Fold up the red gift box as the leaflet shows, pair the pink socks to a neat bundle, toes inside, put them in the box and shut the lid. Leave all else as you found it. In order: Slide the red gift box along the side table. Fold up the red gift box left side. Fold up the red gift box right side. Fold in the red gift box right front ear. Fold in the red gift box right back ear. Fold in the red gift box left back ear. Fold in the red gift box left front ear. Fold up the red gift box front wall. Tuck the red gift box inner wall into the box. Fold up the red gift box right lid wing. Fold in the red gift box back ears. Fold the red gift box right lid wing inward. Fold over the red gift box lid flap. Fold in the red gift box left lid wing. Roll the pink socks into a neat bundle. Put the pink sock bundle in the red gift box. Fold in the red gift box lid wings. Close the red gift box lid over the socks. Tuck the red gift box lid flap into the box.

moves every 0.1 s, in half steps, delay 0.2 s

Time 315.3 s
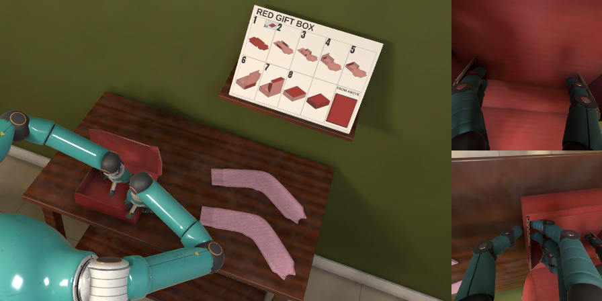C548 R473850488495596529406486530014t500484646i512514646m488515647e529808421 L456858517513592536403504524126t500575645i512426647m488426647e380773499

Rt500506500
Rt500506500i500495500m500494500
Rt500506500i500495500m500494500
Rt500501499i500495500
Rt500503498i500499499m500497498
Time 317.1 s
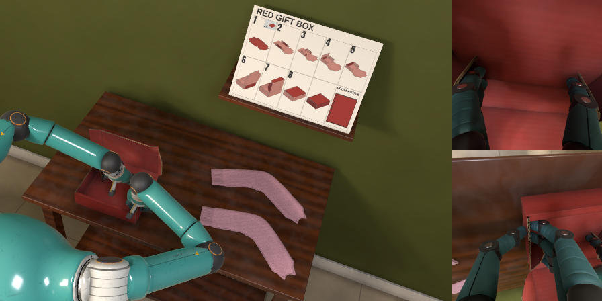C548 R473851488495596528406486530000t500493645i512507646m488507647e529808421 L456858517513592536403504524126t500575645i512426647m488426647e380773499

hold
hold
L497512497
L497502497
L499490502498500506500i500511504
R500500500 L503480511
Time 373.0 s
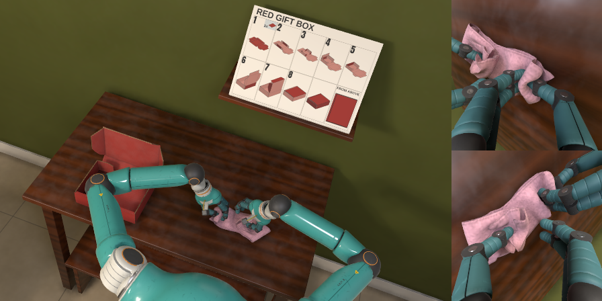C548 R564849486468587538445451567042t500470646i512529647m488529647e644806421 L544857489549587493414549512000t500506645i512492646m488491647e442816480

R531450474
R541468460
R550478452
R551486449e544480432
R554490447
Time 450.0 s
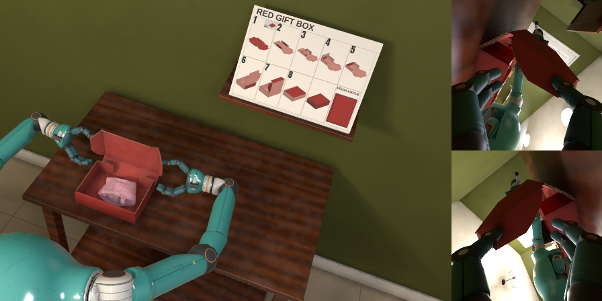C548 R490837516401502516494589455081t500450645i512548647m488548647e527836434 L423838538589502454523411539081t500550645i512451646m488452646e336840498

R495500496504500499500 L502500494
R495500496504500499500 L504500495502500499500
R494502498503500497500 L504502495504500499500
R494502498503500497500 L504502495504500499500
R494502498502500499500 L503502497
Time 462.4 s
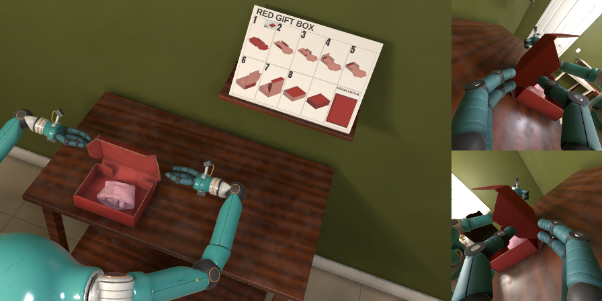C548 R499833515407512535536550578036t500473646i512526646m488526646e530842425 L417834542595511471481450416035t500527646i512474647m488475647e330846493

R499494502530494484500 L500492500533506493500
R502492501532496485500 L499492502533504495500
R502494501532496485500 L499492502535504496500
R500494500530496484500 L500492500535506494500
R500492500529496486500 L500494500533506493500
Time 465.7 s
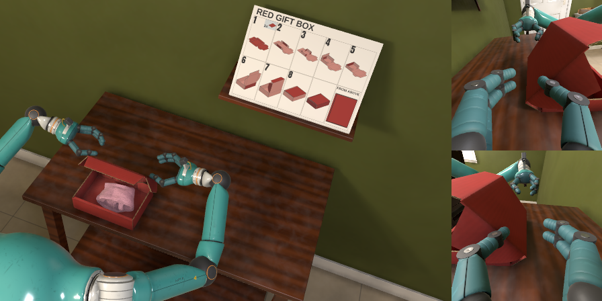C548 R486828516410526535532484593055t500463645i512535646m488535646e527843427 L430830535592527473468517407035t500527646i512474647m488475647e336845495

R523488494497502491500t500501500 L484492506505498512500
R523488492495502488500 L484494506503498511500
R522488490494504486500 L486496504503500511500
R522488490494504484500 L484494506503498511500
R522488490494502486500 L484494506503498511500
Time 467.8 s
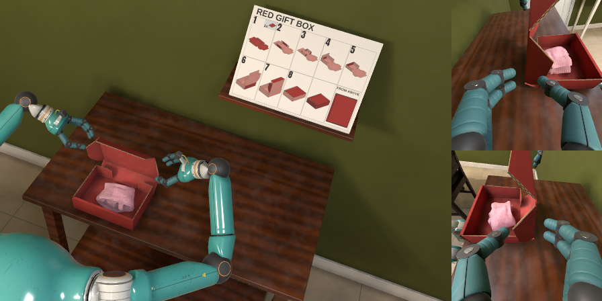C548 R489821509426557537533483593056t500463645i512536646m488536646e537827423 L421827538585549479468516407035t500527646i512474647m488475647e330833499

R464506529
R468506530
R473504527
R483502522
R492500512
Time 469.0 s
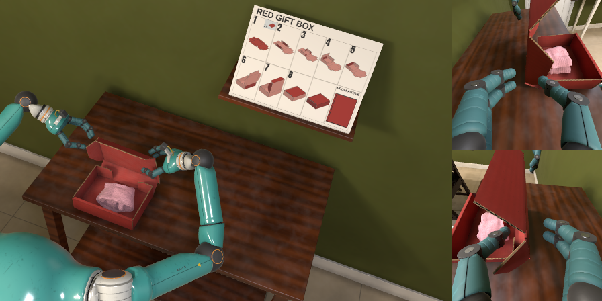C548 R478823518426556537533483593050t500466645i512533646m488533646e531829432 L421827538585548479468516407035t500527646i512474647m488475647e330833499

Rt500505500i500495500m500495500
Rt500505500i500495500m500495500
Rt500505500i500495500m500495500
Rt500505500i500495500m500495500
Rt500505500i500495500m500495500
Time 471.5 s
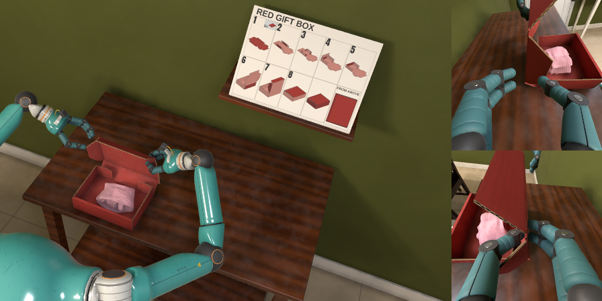C548 R478823518426556537534483593000t500494644i512507646m488507646e531829432 L421827538585548479468516407035t500527646i512474647m488475647e330833499

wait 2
L510502495502502501500
L518504489
L516504488
L511502491
L508502494
L508502494
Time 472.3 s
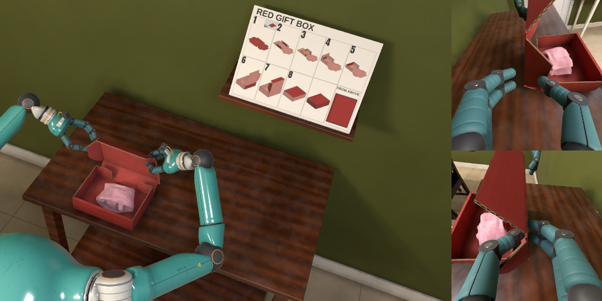C548 R478823518426556537534483593000t500494644i512507646m488507646e531829432 L423828537585549479467517407035t500527646i512474647m488475647e331834499

L506500494
L508500494
L508500494t500501500
L508500494
L510500495
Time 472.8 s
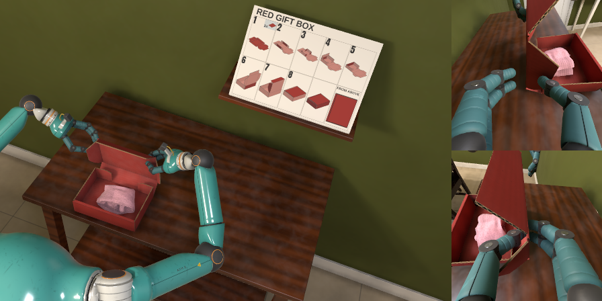C548 R478823517426556537533483593000t500494644i512507646m488507646e531829432 L425828535585549479467517407035t500527646i512474647m488475647e331835499

L510502495
L510502495
L512502493
L517500493502500499500
L521500492
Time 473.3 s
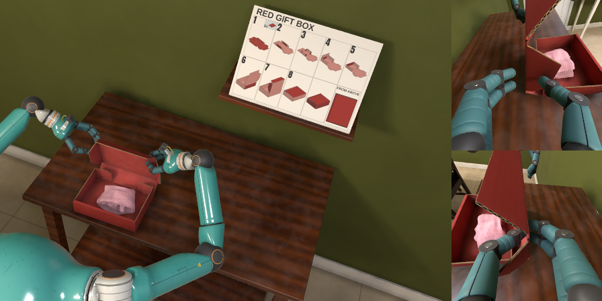C548 R478823517426556537533483593000t500494644i512507646m488507646e531829432 L427828534585549479467517407036t500527645i512474647m488475647e332835499

L524500490500500500500
L523500492
L516500494
hold
hold
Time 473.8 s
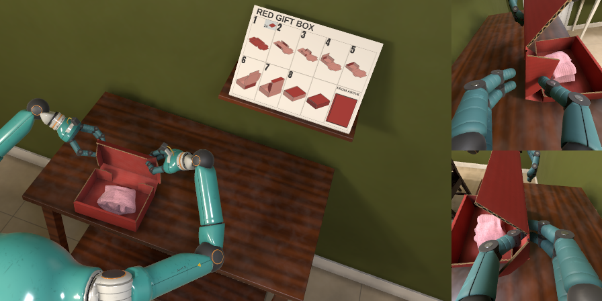C548 R478823517426557537534483593000t500494644i512507646m488508646e531829432 L432828531584549478466517407036t500527645i512474647m488475647e335836500

hold
hold
L509500498t500495500i500506500m500505500
L513500498
L515500498m500505500
L515500498t500498499i500502499m500502499
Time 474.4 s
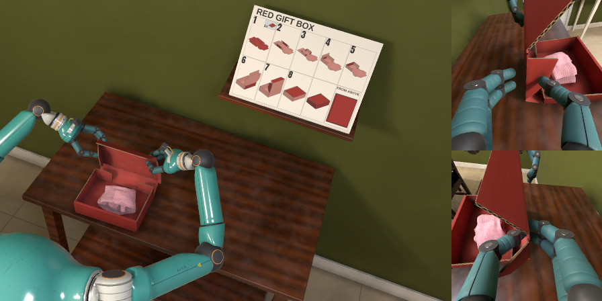C548 R478823517426557537534483593000t500494644i512507646m488508646e531829432 L433828531584549478466518408035t500527645i512475647m488475647e335836500

L513498498t500497499i500502499m500502499
L511498499i500501499
L510498501t500496499i500503499m500503499
L510500501t500497500
L511498499m500502500
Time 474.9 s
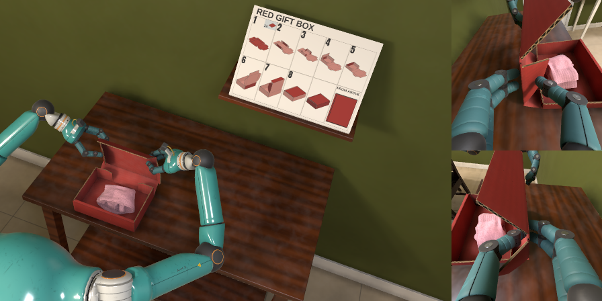C548 R478823517426557537534483593000t500494644i512507646m488507646e531829432 L436828530584549478466517408024t500522644i512481646m488480646e337836500

L509498498t500498500
L507498498
Rt500527483i500476487
hold
hold
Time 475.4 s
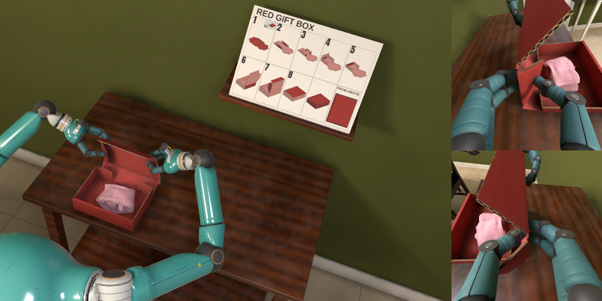C548 R478823518426556537534483592000t500494644i512507646m488507646e531829432 L438828530584549479466517407019t500519644i512482645m488482646e338836501

hold
L495500503498500499500t500500501
L486500504496500501500t500503501i500497501m500496501
L479500506493500502500t500507501i500493501m500493501
L479500506495500503500t500507501i500492501m500492501
L481500507498500501500t500506500
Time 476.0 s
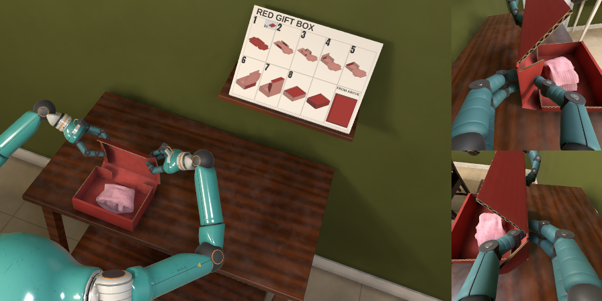C548 R478823518426556537534483593000t500494644i512507646m488507646e531829432 L437828531584549478466516407021t500520645i512482646m488482646e338836500

L483500507t500504500
L483500507t500502500
L484500506
L482500505
L484500506t500499500
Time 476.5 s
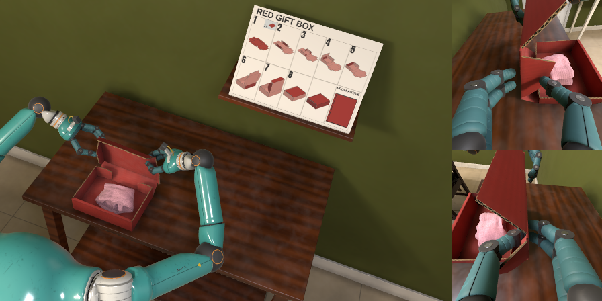C548 R478823518426556537534483593000t500494644i512507646m488507646e531829432 L431828533584549476466513407038t500529645i512474647m488474647e335835500

L491500503t500498500
hold
Lt500498500
hold
Lt500496500i500504500m500505500
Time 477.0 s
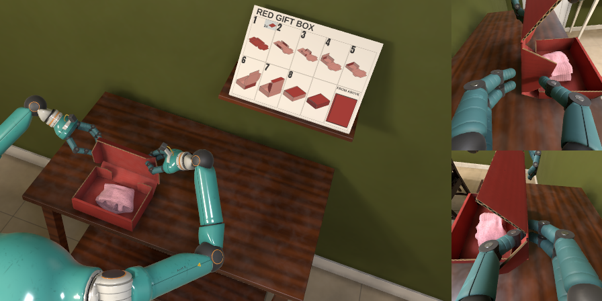C548 R478823518426556537534483593000t500494644i512507646m488507646e531829432 L428828534584549476466513407036t500527645i512474647m488474647e334835500

L507500498t500495500i500505500
L513500498499500498500i500505500m500506500
L516500496499500496500t500495500i500504500
L515500498t500493498i500506498m500506498
L515502498499500496500t500482493i500514495m500514495
L518500497t500474488i500519492m500520492
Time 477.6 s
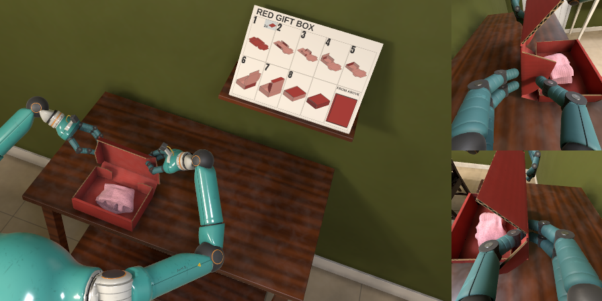C548 R478823518426556537534483593000t500494644i512507646m488507646e531829432 L431828533585548476466514407025t500522645i512480647m488480647e335835500

L518500495499500496500t500484494i500512496m500512496
L519500491499500496500t500496500i500505500m500503500
L522502490499502496500t500505503i500499502m500497502
L526500489497502495500t500507504i500497502m500494503
L529500486497502495500t500508503i500497501
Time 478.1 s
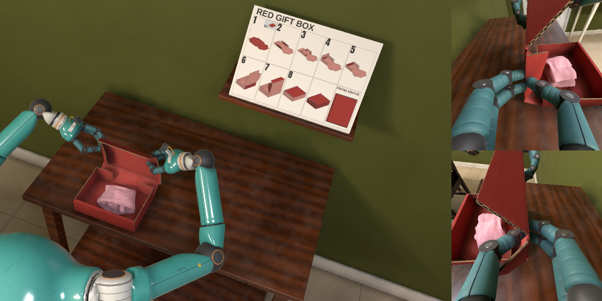C548 R479823517427557537534483593000t500494644i512507646m488507646e532829432 L434828532586545476467514407000t500507640i512489644m488493642e337837500

Rt500528481 L532500485498502493500t500505502i500496501m500493504
L528502490t500503502i500497501m500498501
L525502493499500496500t500502501i500498501
L523502492499500496500t500501501i500498501
L523504492i500499500m500499500
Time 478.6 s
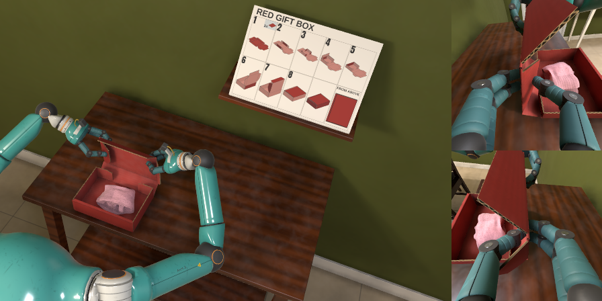C548 R478823517426557537534483593000t500494644i512507646m488507646e531829432 L440828530587541474466514407016t500518645i512484646m488485646e340839500

L523504494499500498500
L523502494499500496500t500499500
L520502496499500496500t500499500
L518502495499500498500t500499500
L511500497
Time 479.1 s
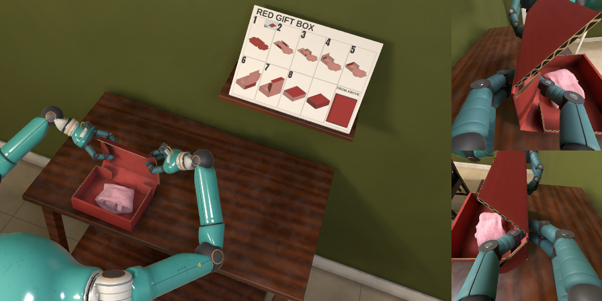C548 R478823518426556537534483593000t500494644i512508646m488507646e531829432 L445829528589538474466514407019t500520645i512483646m488483646e344841499

hold
hold
hold
L500492500
L500484500501500502500
L498480499503500505500
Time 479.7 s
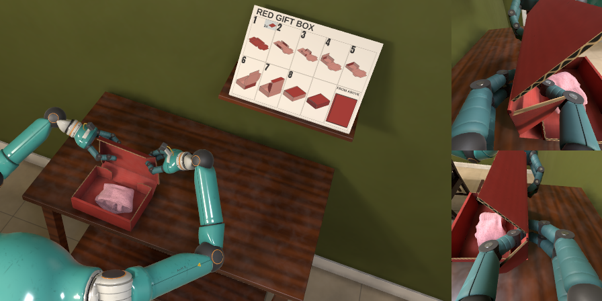C548 R478823518426556537534483593000t500494644i512508646m488507646e531829432 L447829528589537473466514407019t500519646i512483646m488483646e345841499

L498480499
L498480501501500504500
L498480501501498504500e495476511
L496482501501498504500e493476510
L494484498501500504500t500501500i500498501m500497501e498482508
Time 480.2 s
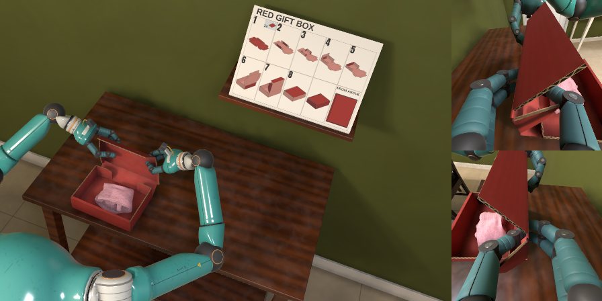C548 R478823518426556537534483593000t500494644i512508646m488507646e531829432 L447824528588540474466514407019t500519646i512483646m488484646e346838501

L498488499
L500496500
Li500499500m500499500
L500500500
hold
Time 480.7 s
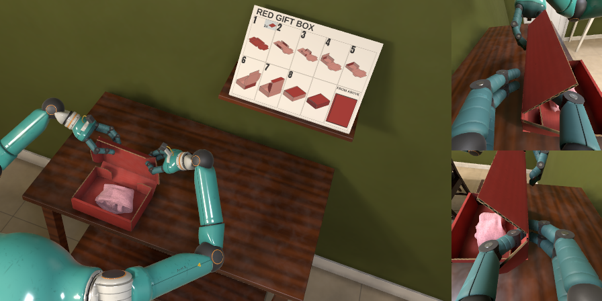C548 R478823517426556537534483593000t500494644i512507646m488507646e531829432 L446821528587543475466514407021t500520646i512482647m488481647e345834503

hold
L496498501
L489494503499500502500
L479488506
L472484508499500504500
L469484507
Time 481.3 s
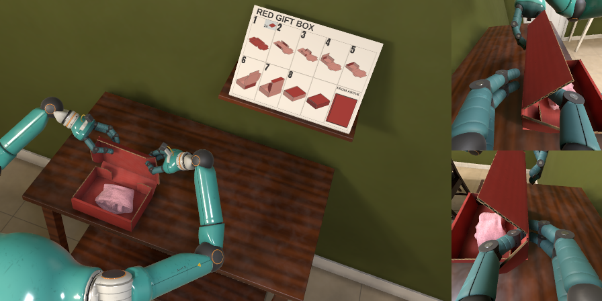C548 R478823518426556537534483593000t500494644i512507646m488507646e531829432 L445820528587543475466513407022t500520646i512481647m488481647e344833503

L469484507499502504500
L468486509
L468486509501500502500
L468488509
L466492509501500502500
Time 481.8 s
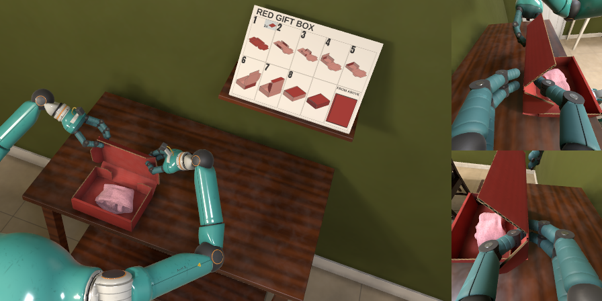C548 R478823518426556537534483593000t500494644i512507646m488507646e531829432 L436816531585545474465512407022t500520646i512481647m488481647e340830503

L465500510
L465502510501500504500
L474512509
L483524507
L492534506501500502500
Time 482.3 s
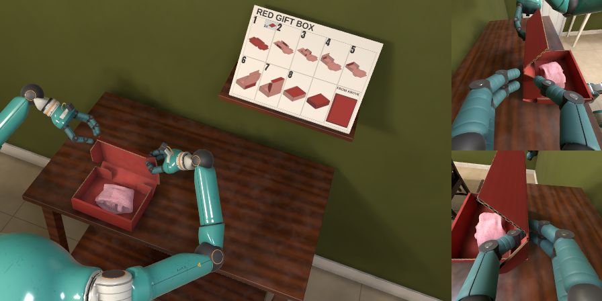C548 R478823518426556537534483593000t500494644i512507646m488507646e531829432 L427815533584548475465512407022t500520646i512481647m488481647e335828503

L496534505
L504534501499500502500
L511534499
L520528498
L527518494
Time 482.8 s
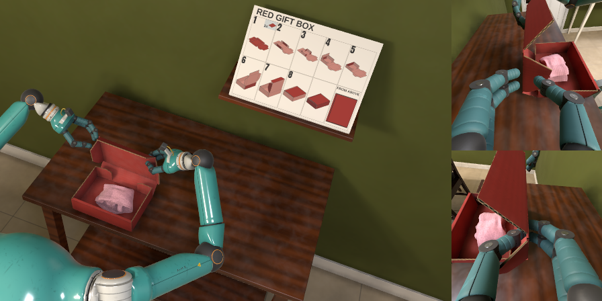C548 R478823517426556537534483593000t500494644i512507646m488507646e531829432 L426823535583549475465512407022t500520646i512481647m488481647e333831501

L533510489
L535504488
L537502488t500501500
L537500488
L532500491
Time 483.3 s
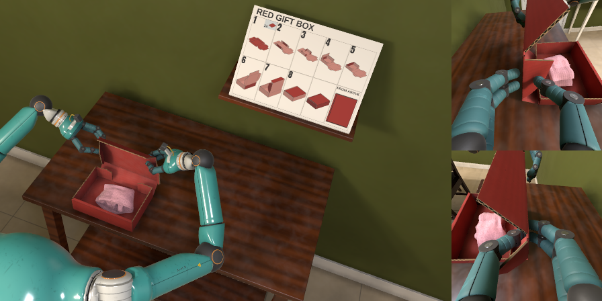C548 R478823517426556537534483593000t500494644i512507646m488507646e531829432 L434827532583549475465512407021t500520645i512481647m488481647e337834501

L525500495
L515500498
hold
L502498499
hold
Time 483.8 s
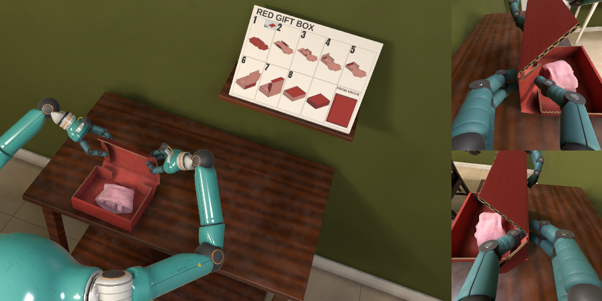C548 R478823518426556537534483593000t500494644i512508646m488507646e531829432 L440827531583549475465512407023t500521645i512481647m488481647e342834502

hold
Lt500499501
hold
Li500502500m500502500
L501500502t500500499i500505500m500505500
Lt500500499m500505500
L503500503i500505500m500505500
L503500505t500497499i500501499m500502499
